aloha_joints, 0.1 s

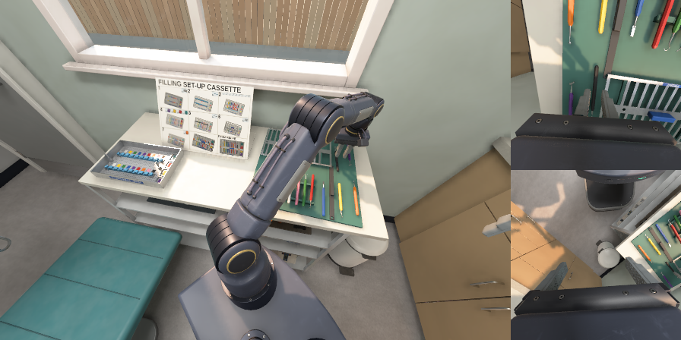R joints -16 13 11 77 -20 99 25, 413 -168 309, 0 0 -100, 0 100 0, 110. L joints -10 51 -21 56 -4 74 39, 620 244 70, 0 0 -100, -66 75 0, 20. Torso joints 414. Base. Head 52 52. Camera 20 59 621, 38 49 -78, 78 -62 0
[-0.176, 0.886, -0.368, 0.978, -0.068, 1.290, 0.677, 0.19, -0.279, 0.219, 0.184, 1.342, -0.357, 1.735, 0.430, 1.00, 0.414, 0.000, 0.000, 0.000, 0.899, 0.901]

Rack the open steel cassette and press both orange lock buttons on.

[-0.172, 0.901, -0.364, 0.980, -0.064, 1.269, 0.679, 0.18, -0.279, 0.219, 0.184, 1.342, -0.357, 1.736, 0.430, 1.00, 0.414, 0.000, 0.000, 0.000, 0.899, 0.901]
